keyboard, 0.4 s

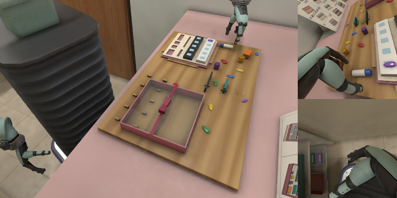R -427 703 312, 88 47 -3, -44 80 -41, 81, tips 13 -10 103, 18 89 104, 3 90 105. L 320 392 684, -12 99 0, -20 -3 98, 38, tips 13 -4 105, 13 -74 105, 6 -36 62. Base. Camera 1255, -2 74 67, 100 2 0

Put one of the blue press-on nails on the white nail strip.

L> d47 f1 s18 i1 q26 l3 x9 thumb 0 -3 0 index 0 7 0
